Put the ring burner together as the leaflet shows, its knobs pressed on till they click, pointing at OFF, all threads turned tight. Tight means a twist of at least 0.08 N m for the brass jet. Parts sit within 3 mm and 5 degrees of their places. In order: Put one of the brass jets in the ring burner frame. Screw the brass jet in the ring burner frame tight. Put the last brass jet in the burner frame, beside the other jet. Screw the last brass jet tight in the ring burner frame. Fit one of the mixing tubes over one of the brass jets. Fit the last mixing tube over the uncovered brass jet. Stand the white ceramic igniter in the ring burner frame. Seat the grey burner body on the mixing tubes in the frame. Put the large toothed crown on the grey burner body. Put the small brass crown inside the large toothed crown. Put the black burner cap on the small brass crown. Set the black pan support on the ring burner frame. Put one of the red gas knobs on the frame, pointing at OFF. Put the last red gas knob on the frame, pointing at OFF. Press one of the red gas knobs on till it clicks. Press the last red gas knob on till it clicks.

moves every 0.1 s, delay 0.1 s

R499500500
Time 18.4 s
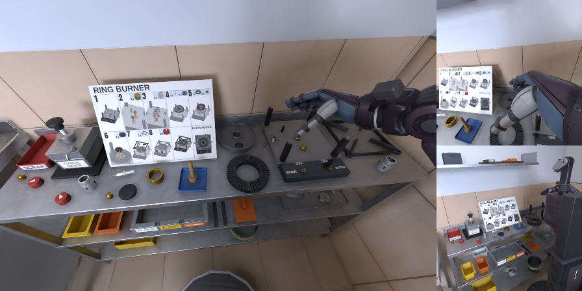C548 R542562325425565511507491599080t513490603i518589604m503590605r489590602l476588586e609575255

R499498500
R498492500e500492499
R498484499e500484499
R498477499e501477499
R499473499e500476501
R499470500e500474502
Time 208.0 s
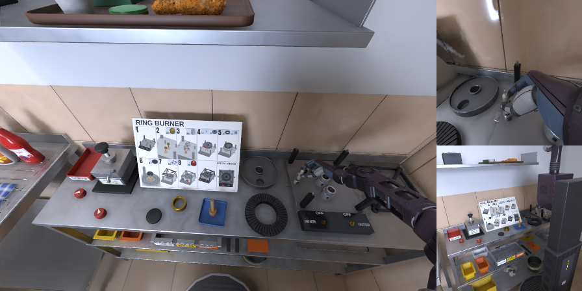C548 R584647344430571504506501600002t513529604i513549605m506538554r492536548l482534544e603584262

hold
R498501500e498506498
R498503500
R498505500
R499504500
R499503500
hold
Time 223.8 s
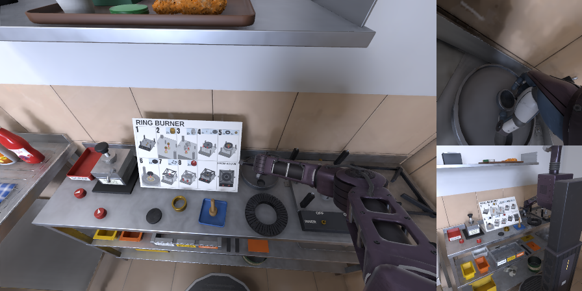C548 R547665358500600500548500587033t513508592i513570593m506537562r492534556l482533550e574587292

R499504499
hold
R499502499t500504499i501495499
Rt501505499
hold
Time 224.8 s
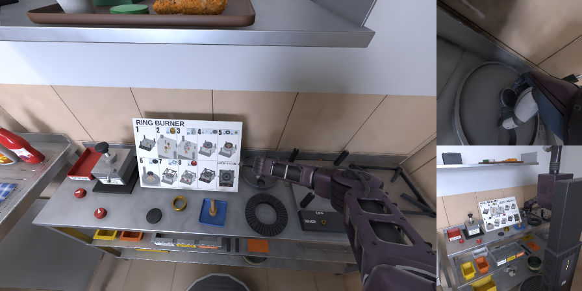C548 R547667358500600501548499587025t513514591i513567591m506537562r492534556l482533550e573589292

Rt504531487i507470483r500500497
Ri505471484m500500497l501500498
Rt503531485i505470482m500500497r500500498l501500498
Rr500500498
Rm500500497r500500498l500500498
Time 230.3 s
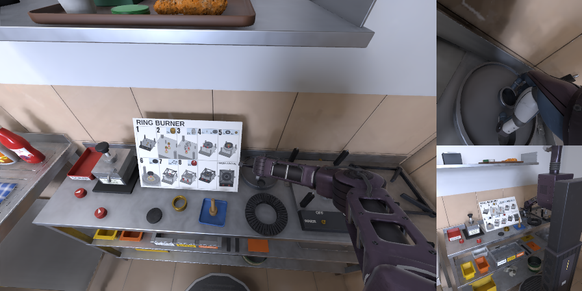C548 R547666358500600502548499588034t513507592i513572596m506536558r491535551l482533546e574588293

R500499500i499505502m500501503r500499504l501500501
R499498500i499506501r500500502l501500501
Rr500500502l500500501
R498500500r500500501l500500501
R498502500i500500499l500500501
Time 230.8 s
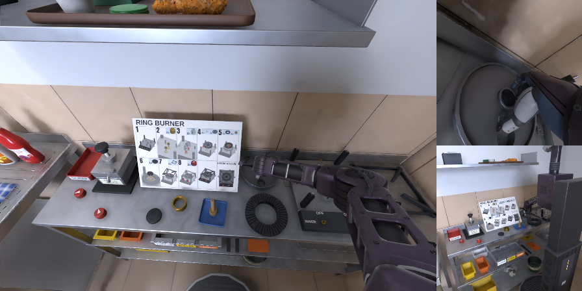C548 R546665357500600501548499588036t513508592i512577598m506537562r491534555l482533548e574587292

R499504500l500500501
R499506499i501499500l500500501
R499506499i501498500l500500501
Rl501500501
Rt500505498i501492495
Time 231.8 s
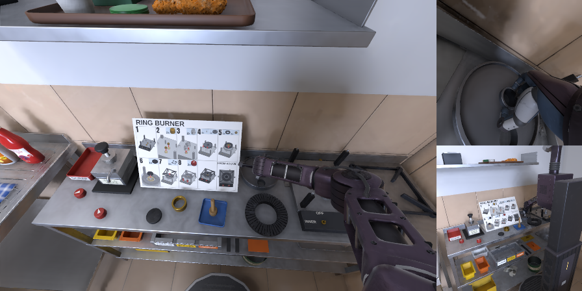C548 R546667358500600501548499587027t513513590i513569591m506537562r491534556l482533550e573588292

Rt500499500i500499500
Rt500509498i501487497m500500499r500500499l500500499
Rt502522492i504476490m500500497r500500497l500500498
Rt504530487i507470483
Ri506471484m500500497l501500498
Rt504531485i507469483m500500497r500500498l501500498
Rr500500498
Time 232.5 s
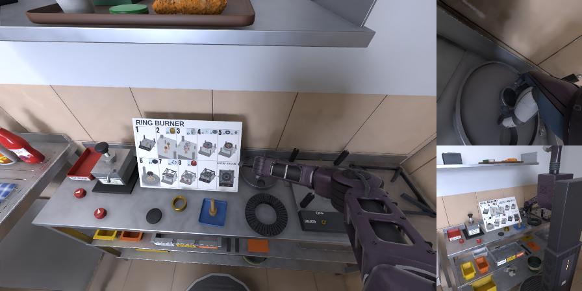C548 R546667357500600500548500587022t514517591i513567591m506537558r492533553l482533547e573588292

Rm500500497r500500498l500500498
Ri507468482r500500498l500500498
hold
Rm500500498r500500498l500501498
hold
R499498499
R499495499m500501499r500501499l500501499
R499493499
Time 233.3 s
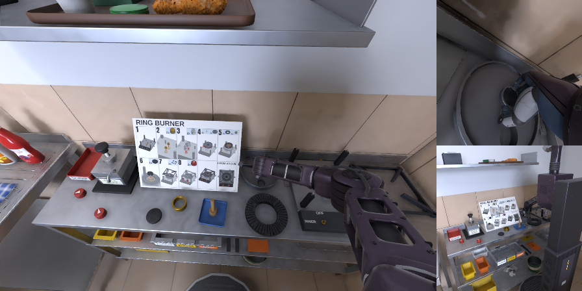C548 R546667357499600500548500587021t514518591i513567591m506537554r492533549l482534543e573588292

R498490498
R498487498
R498483497t503529482r500501499
R499482497
R499479496
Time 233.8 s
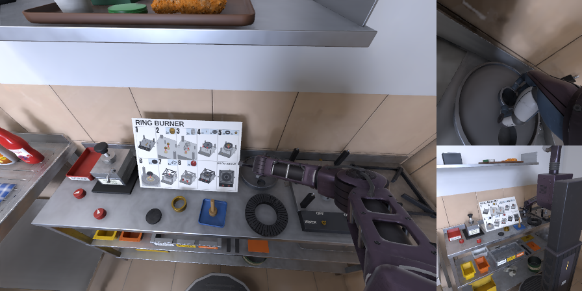C548 R546665356500600500548501588021t514518592i513567591m506538553r492534548l482535543e575587291

R499483498
hold
Rr499501500
hold
hold
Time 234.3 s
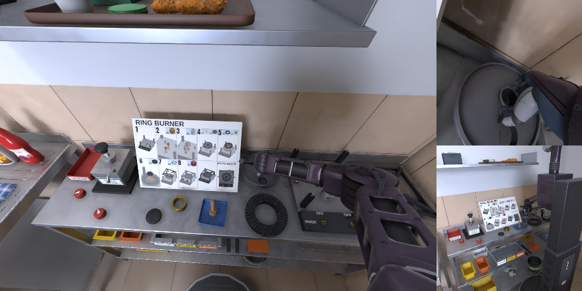C548 R546660355500600500548500587021t514518592i513567591m506538553r492535547l482535543e577585291

R503486493500500500500e509490499
R508477487499500501500e517486496
R512469483e524481492
R513467482498500501500e525482489
R513466482498500501500e524480489
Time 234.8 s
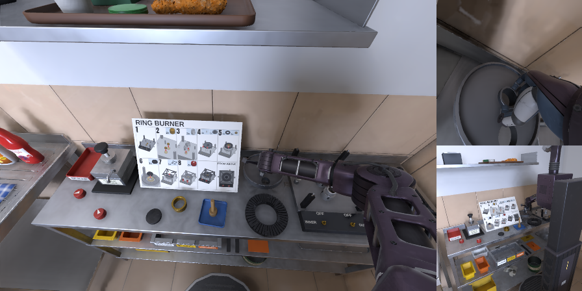C548 R549655352499600499548502587021t514518592i513567591m506538553r491536547l482535543e582581289

R513466482497500501500e523480488
R514467482498501501500e522480487
R515467482498501502500e522481485
R518469482498501502500e522483482
R520470483497500501500e521483481
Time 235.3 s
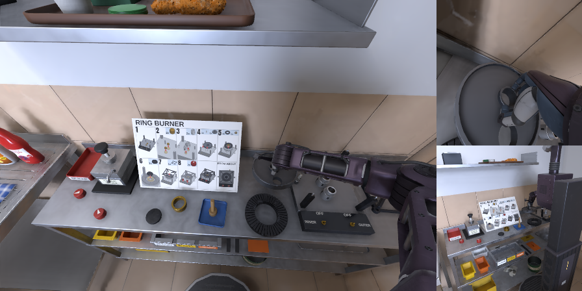C548 R555641344497600495549506587021t514518592i513567591m506538553r491536547l482535543e593572283

R523474484497500501500e520483480
R525477485498500501500e520484478
R529482486498500502500e519487476
R531484487498500502500e517489476
R533489489497501501500e515491477
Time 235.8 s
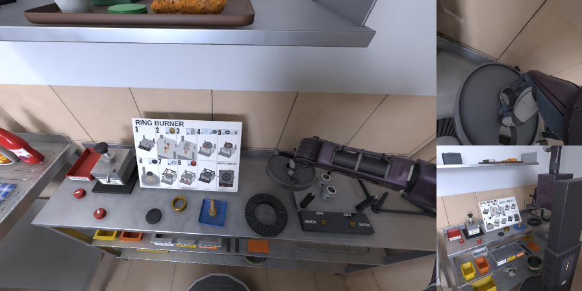C548 R565632338495599491549510586021t514519592i513567591m506538553r491536547l482535543e603565273

R534492491498501501500e513493478
R535495493498501501500e511494480
R535496495498500501500e509494483
R534499497498500501500
R534500500498500501500
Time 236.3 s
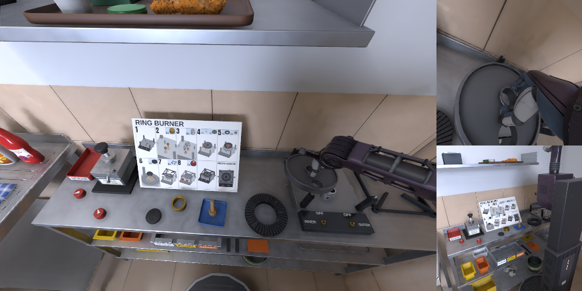C548 R583630333492599486550516585021t514519592i513567591m506538553r491536547l482535543e608562263

R533503503498501501500
R532505508498501501500
R529508512498501501500
R527509515498500501500
R525510516498500501500t502528481i507467483
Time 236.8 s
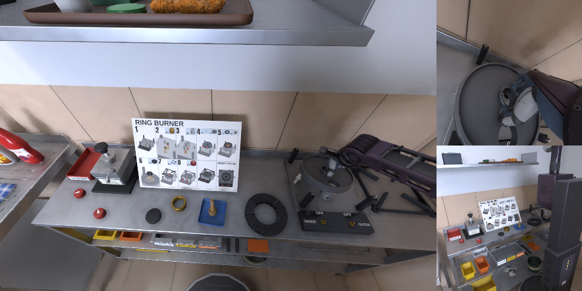C548 R599634336489598482550521584021t514519592i513567591m506538553r491536547l482535543e608563262

R523509516
R517511511499501500500
R509511506
R502506501
R499500499
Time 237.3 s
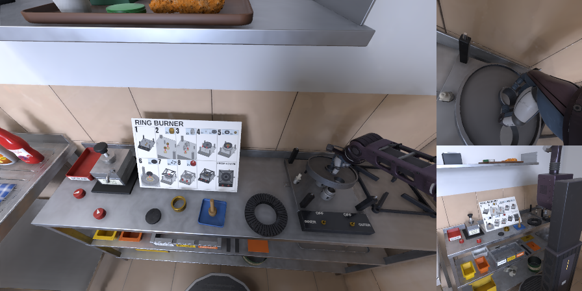C548 R608641342487597479550525583021t514519592i513568591m506538553r491536547l482535543e604567268

R499495499
hold
hold
hold
hold
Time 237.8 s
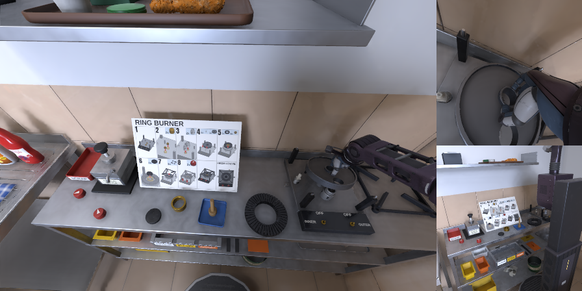C548 R609643342488597479550525583021t514520591i513568592m506538553r491536547l482535543e604567269

hold
hold
R498494498
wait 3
R496497499
R494501500501500500500
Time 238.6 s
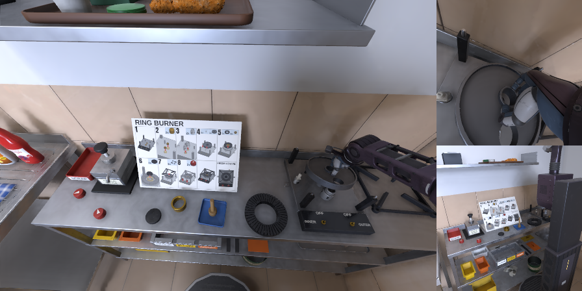C548 R609643342488597479550525583021t514520591i513568592m506538553r491536547l482535543e604567269

R493503498
R496503495502500499500
R498501493503500498500
R499500493505501497500
R499499495506501496500
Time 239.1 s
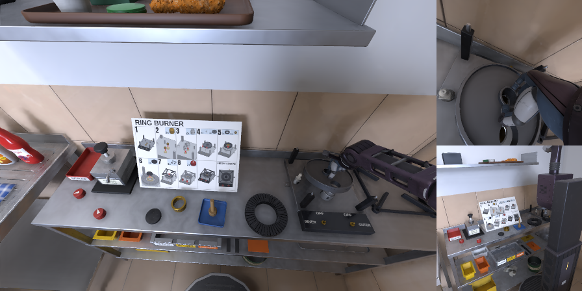C548 R608646341488597480550523584021t514520591i513568592m506538553r491536547l482535543e604569268

R499499496507500496500
R498499496507500496500e504499493
R498498495507500496500e504499494
R497497496505500497500e503499495
Re501501498
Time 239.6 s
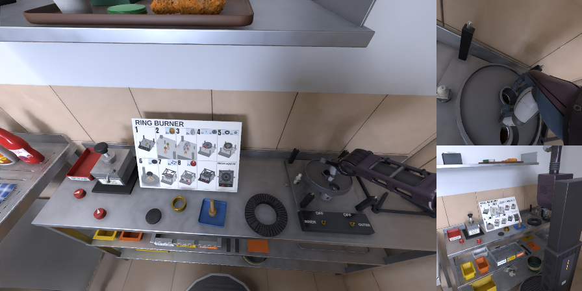C548 R608648340495599491552510585021t513520591i513569592m506538553r491536547l482535543e606569265

hold
hold
hold
Rt502526484i507465482
hold
hold
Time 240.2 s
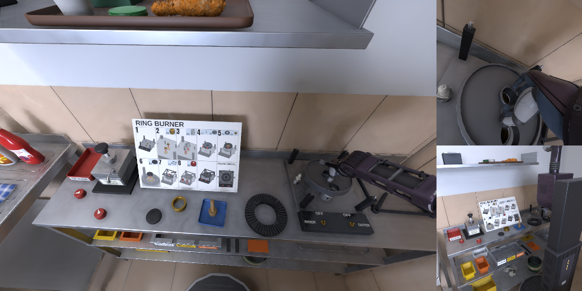C548 R608649340495600492552509585021t513520590i513569591m506538553r491536547l482535543e606570264

hold
hold
R499495499501501500500
R498493500501502500500
R497493500501503500500
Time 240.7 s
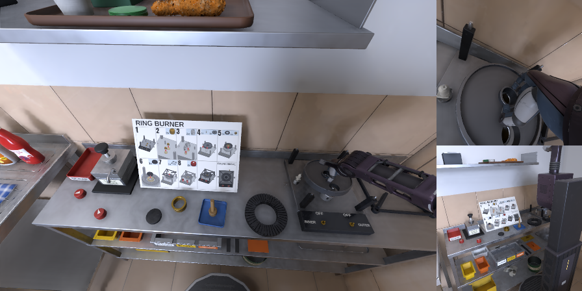C548 R608649340495600492552510585021t513520590i514569592m506538553r491536547l482535543e606570264

R497493500
R497493500502501499500
R498494500
R499494499
R499495498502500498500
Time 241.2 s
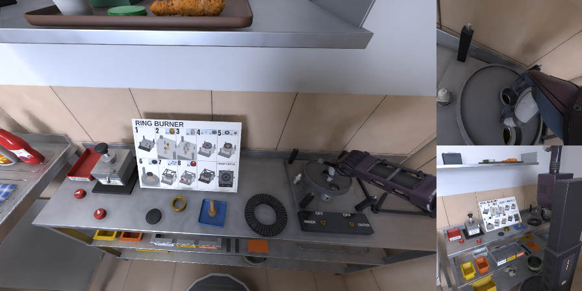C548 R607648340495600493555509583021t511520591i514569592m506538553r491536547l482535543e606570265

R499494497503499498500
R498495496504499498500
R499496496504499498500
R499497496504500497500
R499498496504500497500t505527483
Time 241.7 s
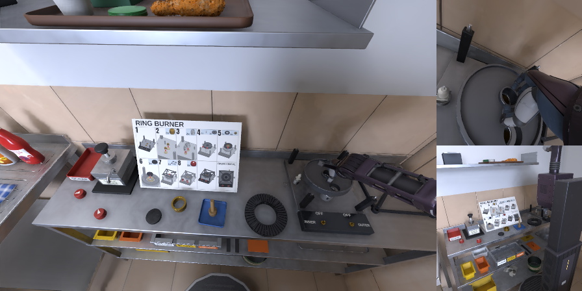C548 R607648340498600497554503584021t511520590i514569592m506538553r491536547l482535543e607570263

R499499497504499497500
R499500497
hold
Rt505526484i506464480
hold
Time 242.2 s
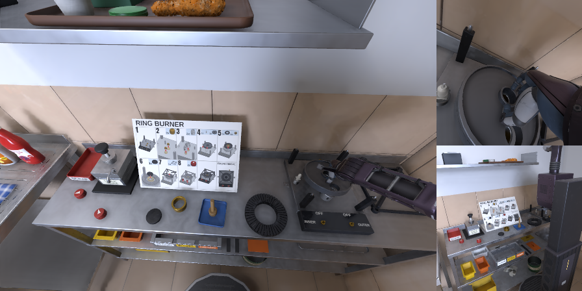C548 R608649340501600501553499585020t512521589i514570593m506538553r491536547l482535543e607571262

hold
hold
hold
R498496498
R498498498t503520490i504470486
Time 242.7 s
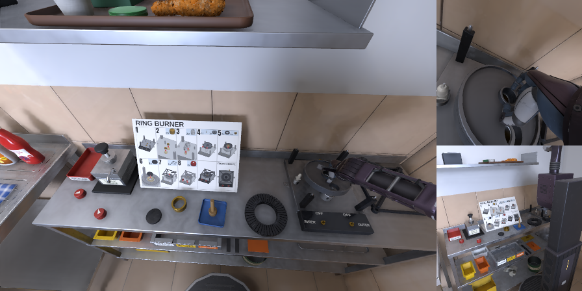C548 R608649340501600501553498585020t513521589i514570593m506538553r491536547l482535543e607571262

R498497498t501507497i501488497
Rt499499500i499501501
Rt498497500i498504504
R498498498t499495500i499506506
hold
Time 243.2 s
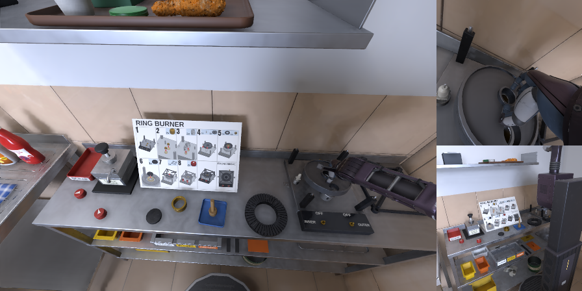C548 R608648340501600501553498585021t513520589i514571595m506538553r491536547l482535543e608571262

Ri500502503
hold
R499500500499500500500t500494502i500498498m500499503r500500501l500500501
R499499501495497501500t500493502i499496494m500500505r501497503l500499502
R500499503490494501500i499495493m500500505r500498505l501498503
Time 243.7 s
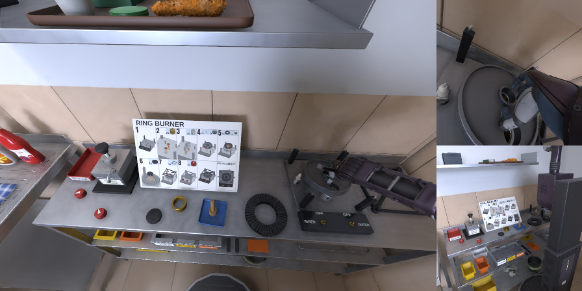C548 R608648340501600500553499585030t512513590i514575599m506537554r491536548l482535543e608571262

R500499504487491502500i499495494m500499504r500499504l501498503
R500501504487491501500t500498501i500498498m500499504
R500501503491494501500r500501503
R499501501496497500500i500501500m500500502r500500502l500500501
Ri500501500m500500502l500500501
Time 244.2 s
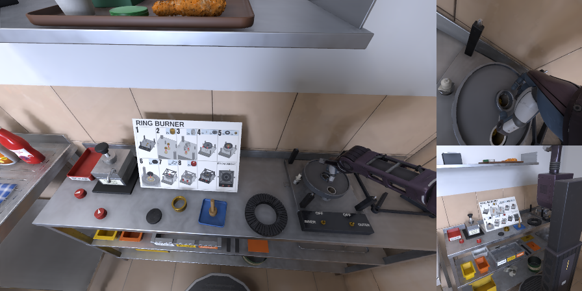C548 R608649341499599483543516589032t512508592i513570592m506536561r491534553l482533547e605570268

Rr500500502l500500501
Rl500500501
Rl500500501
Rl500500501
Rl501500501
Rl501500501
Rl500500501
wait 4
R499500500
hold
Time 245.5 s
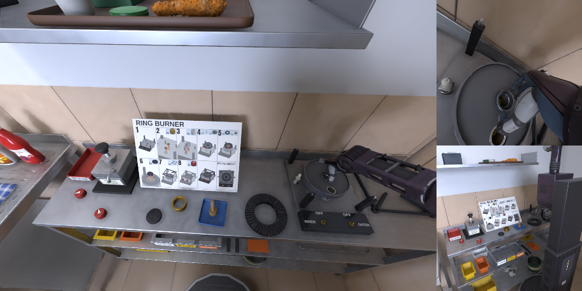C548 R608649341499599483542516589032t512508592i513571592m506536562r491534556l482533550e605570268

hold
hold
R499492499
R499485499e504491497
R499482499e504489498
R499485499
